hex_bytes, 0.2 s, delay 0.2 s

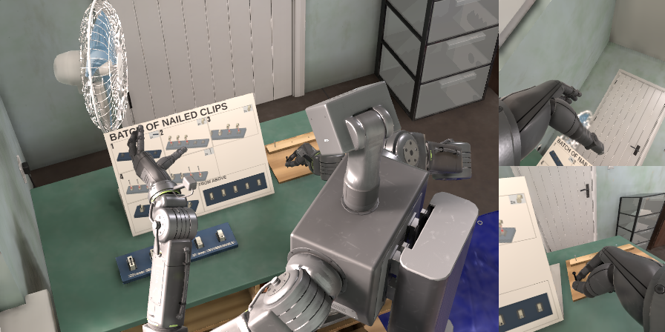R 48 1448 1402, -70 68 19, 25 0 97, 0, tips 13 31 104, 14 44 106, 6 37 61, -8 34 54, -18 33 49. L -228 1024 1064, 25 5 97, 89 38 -25, 81, tips 13 10 103, 18 -89 104, 3 -89 105, -11 -90 102, -24 -88 86. Base. Camera 1550, -3 72 69, 100 4 0

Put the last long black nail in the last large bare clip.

90963591C8C880075FFFF800800800800800800800800800800800800800800800800800800800800800000800800800800800800800800800800800800800800800800800800
